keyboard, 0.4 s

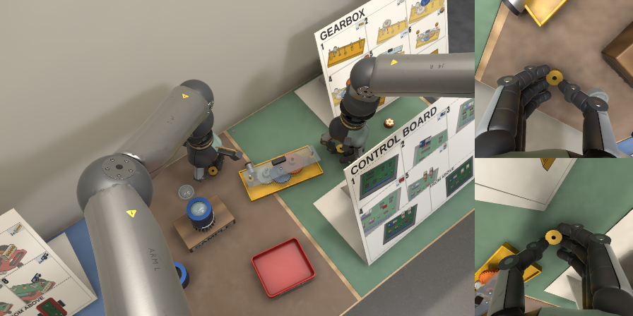R 223 941 501, -1 100 0, 96 1 -28, 15, tips 0 -17 145, 23 15 146, 0 16 146, -23 10 145. L -120 941 458, 0 100 0, -37 0 -93, 12, tips 0 15 145, 23 -15 147, 0 -14 147, -23 -10 145. Base. Camera 961, -4 89 46, 100 5 0

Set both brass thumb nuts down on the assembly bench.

R> z4 thumb 0 -3 1 index 0 3 1 middle 0 2 1 ring 0 3 0 L> z5 thumb 0 5 1 index 0 -4 1 middle 0 -4 0 ring 0 -4 0
